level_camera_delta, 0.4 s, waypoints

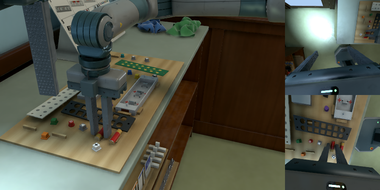R -100 435 576, 1 100 0, 94 0 -35, 25. L -134 176 258, 0 100 0, 19 0 98, 128. Base. Camera 459, 1 50 87, 100 -1 0

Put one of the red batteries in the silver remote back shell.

R500494500500499501484 L500500501500500500500 B500500500
